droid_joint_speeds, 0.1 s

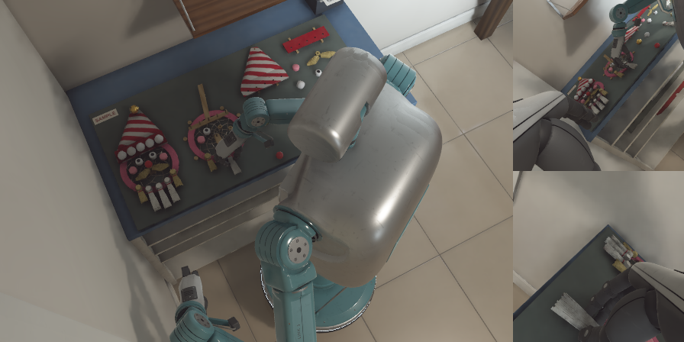R joints 19 13 -40 101 29 -68 -17, 392 -11 46, -1 -1 -100, 51 86 -1, 11, tips 16 31 125, 24 58 126, 6 57 125. L joints -41 34 77 140 102 -98 -37, 179 409 281, 0 0 -100, -77 64 0, 96, tips 15 12 123, 21 -106 124, 4 -106 125. Torso joints 368. Base. Camera -78 497 1553, 23 -32 -92, -84 -55 -2

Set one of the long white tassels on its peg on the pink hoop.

[-0.03, -0.02, 0.00, -0.08, -0.05, 0.09, 0.01, 1.00, 0.000, 0.000, 0.000, 0.000, 0.000, 0.000, 0.000, 0.000, 0.000, 0.00, 0.00, 0.00, 0.00, 0.00, 0.00, 0.00, 0.00, 0.000, 0.000, 0.000, 0.000, 0.000, 0.000, 0.000, 0.000, 0.000, 0.000, 0.000, 0.000, 0.00]
